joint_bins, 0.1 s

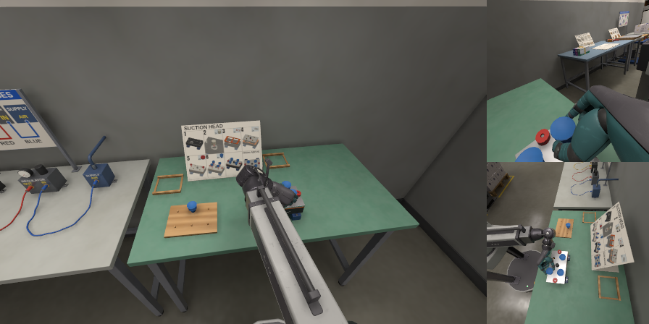R joints -11 89 34 -55 -106 162, 561 -93 990, 45 -57 -68, -79 -61 -1, 19, tips 15 18 122, 15 68 123, 6 35 84, -9 31 76, -18 32 68. Torso joints 622. Base. Camera 39 163 1612, 77 -7 -63, -9 -100 0

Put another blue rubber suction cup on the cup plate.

128 129 126 129 130 131 41 128 128 128 128 128 128 128 128 128 128 128 128 128 128 128 128 128 128 128
